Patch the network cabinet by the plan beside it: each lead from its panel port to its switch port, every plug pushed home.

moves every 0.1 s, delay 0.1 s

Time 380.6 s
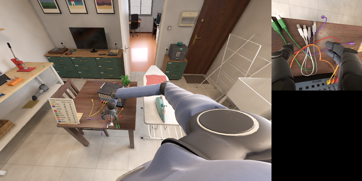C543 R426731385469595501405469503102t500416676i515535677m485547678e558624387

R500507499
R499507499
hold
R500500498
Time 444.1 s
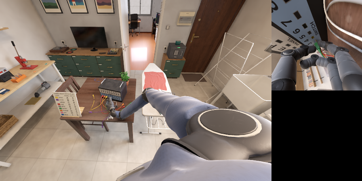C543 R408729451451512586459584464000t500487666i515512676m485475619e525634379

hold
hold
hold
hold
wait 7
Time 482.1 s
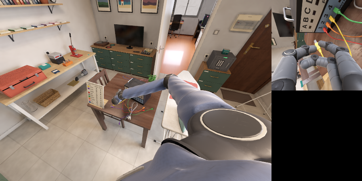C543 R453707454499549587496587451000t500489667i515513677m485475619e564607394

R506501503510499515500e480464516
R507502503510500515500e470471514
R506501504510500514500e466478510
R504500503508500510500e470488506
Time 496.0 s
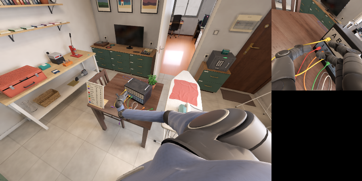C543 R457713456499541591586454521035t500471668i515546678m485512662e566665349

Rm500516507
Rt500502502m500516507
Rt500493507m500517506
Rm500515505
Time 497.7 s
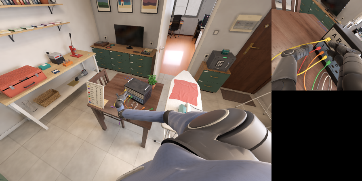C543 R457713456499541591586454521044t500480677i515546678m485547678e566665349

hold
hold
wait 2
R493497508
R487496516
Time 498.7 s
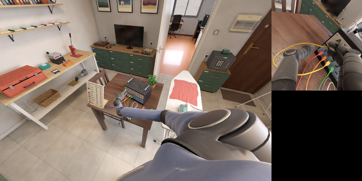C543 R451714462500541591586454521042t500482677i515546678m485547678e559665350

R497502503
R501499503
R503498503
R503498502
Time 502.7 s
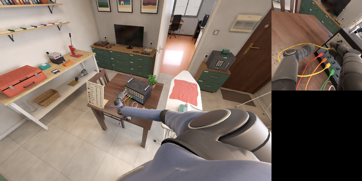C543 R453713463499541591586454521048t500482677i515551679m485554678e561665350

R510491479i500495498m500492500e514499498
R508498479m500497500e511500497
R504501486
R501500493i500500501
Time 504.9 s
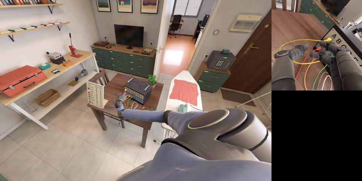C543 R456712455499541591586454521019t500460677i515517678m485486654e566665349

Rm500490489
Rm500492489
Rm500495491
Rm500498493
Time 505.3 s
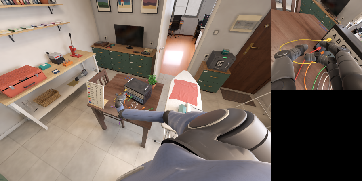C543 R456712455499541591586454521013t500460677i515517678m485475642e566665349

Rt500500499m500499493
Rt500504498m500499494
Rt500503498m500500494
Rt500503498m500500494
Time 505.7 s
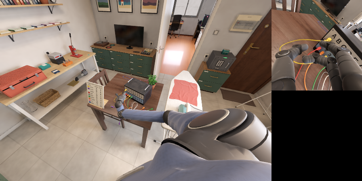C543 R456712455499541591586454521011t500462676i515517678m485474633e566665349

Rt500502498m500500494
Rt500502498m500500494
Rt500503498m500500494
R499498498500499499500t500503498m500501494
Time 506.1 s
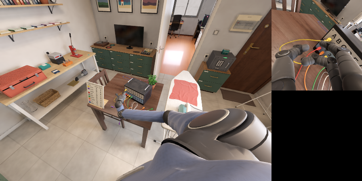C543 R456712455499541591586454521008t500465673i515517678m485474626e566665349

R497494494499495491500t500504497m500501494
R494490490499490483500t500504497
R493489491499486478500e511483518
R495492493498485476500e513481520
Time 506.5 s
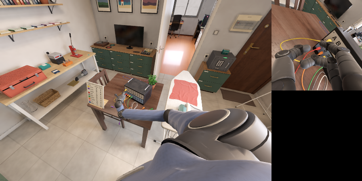C543 R455710453497542591575441530003t500470670i515517678m485475619e568661354

R497493495499484475500e514480519
R496493495499484475500e514481517
R497493495499484475500e515481516
R497494495499483475500e516482514
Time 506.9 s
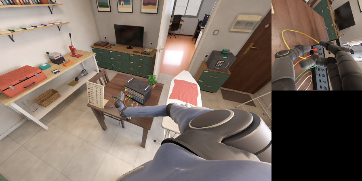C543 R453708451493545589540420544003t500471669i515517678m485475619e573652362

R497494495500483475500e516482513
R497494495500483476500e515482512
R497495496500483476500
R497495496501482476500
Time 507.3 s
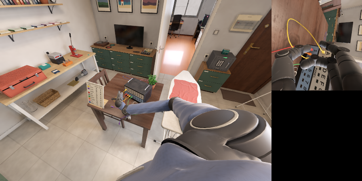C543 R452707449489548587497412548003t500471669i515517678m485475619e578643369

R498496495501482477500
R498495496501482477500
R497495496502482476500
R498495497502482476500e510482510
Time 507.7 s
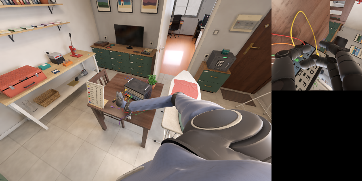C543 R451706448484550585455420539003t500471669i515517678m485475619e582636374

R498496497502482477500
R498496497503481477500
R498497496503481477500
R498496498503481478500
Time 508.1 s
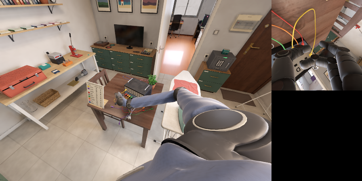C543 R450705447479552582422440518003t500471669i515517678m485475619e585627379

R498497498504481478500
R498496497504481478500e504480510
R499497497504481478500
R499497498505481478500
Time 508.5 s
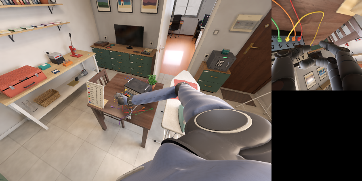C543 R449704447474555580406468491003t500471669i515517678m485475619e586618383

R498498497505480478500
R498496498505480478500
R499497498506480479500
R499498497506480479500
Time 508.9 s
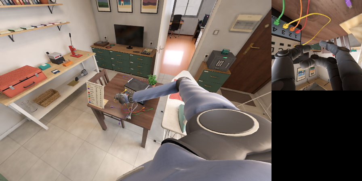C543 R449704446469557576407501462003t500471669i515517678m485475619e586610387

R498498497507480479500e498479510
R498497497507480479500
R497497497507480480500
R498498497507480480500
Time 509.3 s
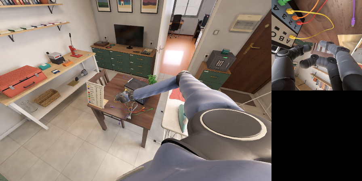C543 R448704445465559573428532439003t500471669i515517678m485475619e585602391

R498498497508480480500e494480509
R498498498509480480500
R497498497509479481500
R498499497509479481500
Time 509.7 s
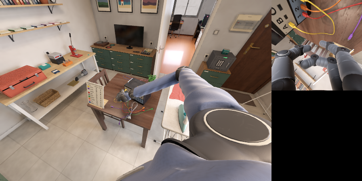C543 R447704445461560570461558428003t500471669i515517678m485475619e582593395

R498499497509479481500
R498499497509479481500e492479508
R498498497510479482500
R498498497510479482500
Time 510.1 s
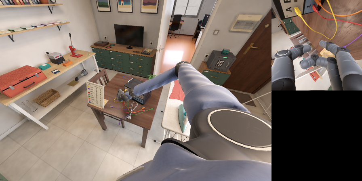C543 R447704444457562565502573432003t500471669i515517678m485475619e579585398

R498500497511479482500
R497500497511479483500
R498500497511479483500
R498500497511478483500e499495501
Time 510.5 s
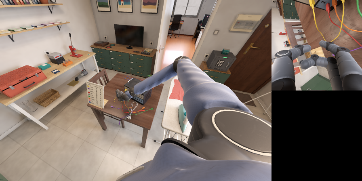C543 R446705443453563561540577451003t500471669i515517678m485475619e576578400

R498500497512478483500e501499500
R498501496512479484500e505504498
R496500496512478485500e500500500
R498501496513478485500e500500500
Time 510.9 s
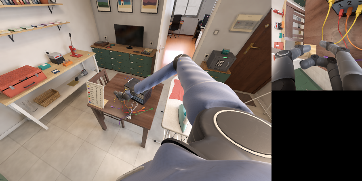C543 R445706442449565557569570482003t500471669i515517678m485475619e577578400

R497500497513478485500e502503499
R497502496513478485500e504506498
R496501496514478486500e504505498
R496502495514478486500
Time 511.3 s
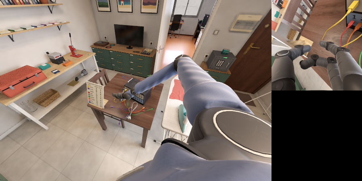C543 R443707440446565552583553520003t500471669i515517678m485475619e578579400

R496502495514478486500
R493504492514478487500
R486512485511482490500
R479521479508488493500
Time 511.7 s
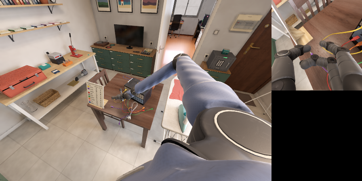C543 R441709438442566548578529555003t500471669i515517678m485475619e572577401

R477534477504494496500
R481542480e466530499
R489541487
R495532493
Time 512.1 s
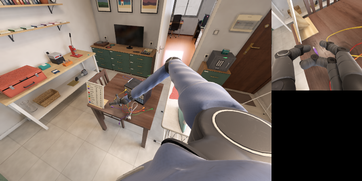C543 R432725430441566546575523562003t500471669i515517678m485475619e559587401

R499518497
hold
R500499498
hold
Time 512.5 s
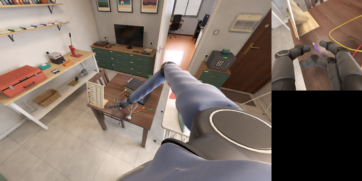C543 R432732429441566547575523562003t500471669i515517678m485475619e557591400

hold
hold
R500499499
R500500499
hold
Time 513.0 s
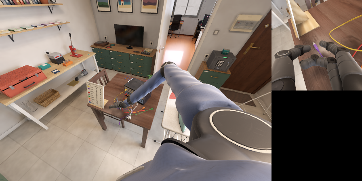C543 R432732429441566547575523562003t500471669i515517678m485475619e557591400

hold
hold
Rt500509499
hold
hold
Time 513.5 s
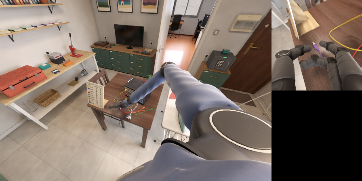C543 R432732429441566547575523562000t500477669i515517678m485475619e557591400

Rt500503500
hold
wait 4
R494511499
R489523499501499500500
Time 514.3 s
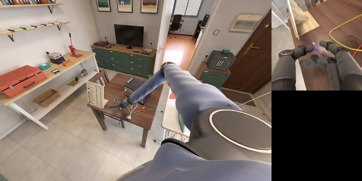C543 R432732429441566547575523562000t500480669i515517678m485475619e556592400

R491523499
R497515500
R498506500
R496501500
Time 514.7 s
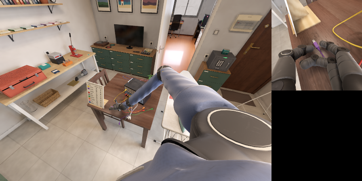C543 R429742429441566546575523563000t500480669i515517678m485475619e551598398

R494499500
R494499500
R495499500
hold
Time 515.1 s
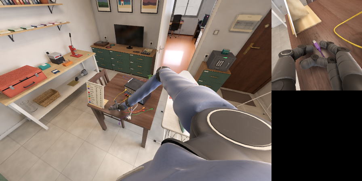C543 R427742430441566547575523563000t500480669i515517678m485475619e549599398

R499498499
hold
hold
hold
R499501499500501500500
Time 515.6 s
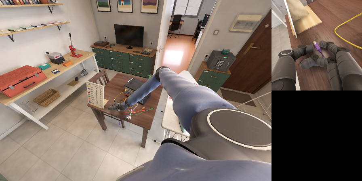C543 R426742430441566547575523563000t500480669i515517678m485475619e549599399

R499503500499501500500
hold
hold
hold
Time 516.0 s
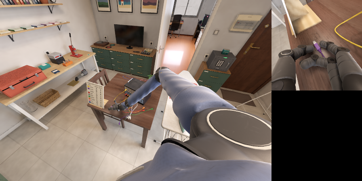C543 R426743430441566546575523562000t500480669i515517678m485475619e549600398

R500500499
hold
R500500498
hold
Ri500499500
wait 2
R500501499
Ri500501500
R499501498i500502500
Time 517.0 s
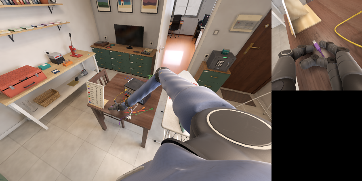C543 R426743431441566547575523562000t500480669i515515678m485475619e548600398

Rt500502497i500503501
Rt500501497i500504501
Ri500504502
Rt500507500i500499502
Rt500507501i500482492
Rt500505502
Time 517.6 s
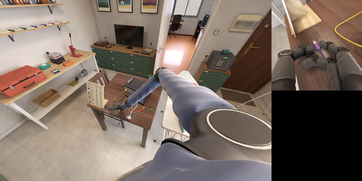C543 R426743431441566547575523562000t500484666i515516678m485475619e548600398

Rt500502501
Rt500505500
Rt500508497
Rt500511495
